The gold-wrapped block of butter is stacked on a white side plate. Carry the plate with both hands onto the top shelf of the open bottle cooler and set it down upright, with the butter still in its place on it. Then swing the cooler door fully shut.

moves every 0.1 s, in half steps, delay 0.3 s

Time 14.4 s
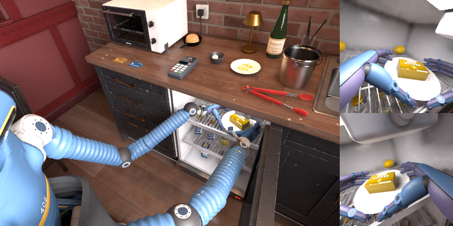C543 R578727454487550586596485523116t513471638i526643627m506633640r485615637e490669310 L566728472573550454440515421116t515529638i525357627m506367640r486386637e407746430

R496500499m499500500 L498498500500500500500m497500499
Rt498502501 Lm496500499
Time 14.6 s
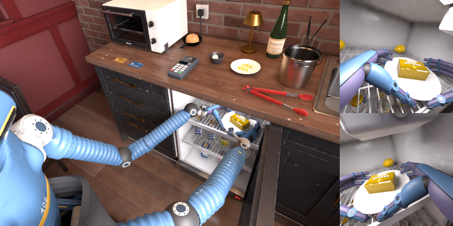C543 R579728454487550586596485523116t514470637i526643627m506633641r486614637e490669311 L566729473573550454440516421116t515528638i525357627m507367641r487387637e407746430

Rm498500499 Lm495499499
Rm497500499 Lm494498500
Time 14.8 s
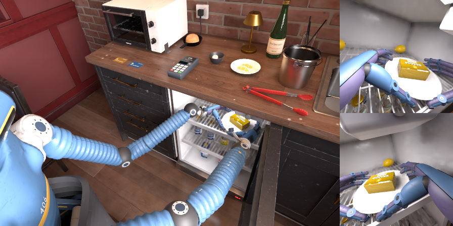C543 R578728454487550586596485523116t515471638i526643627m506633641r486614637e490669311 L566729473573550454440516422116t515528638i525357627m507368641r487387637e407746430

Rm496500499 Lm496491497
Rm495500500r502496501 Lm496485493
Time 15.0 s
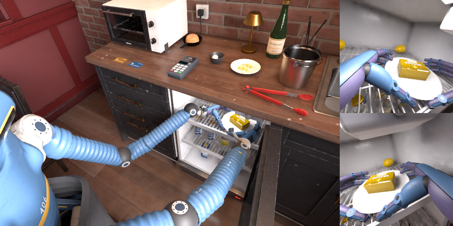C543 R578728454487550586596485523116t516471638i526643627m507632640r487614637e490669311 L566729473573550454440516422116t516528638i525357627m507368640r487387637e407746430

Rm495501500r502497501 Lt499500500m496484492
Rm494502500 Lt498500500m500487493
Rm494503500 Lm503495499
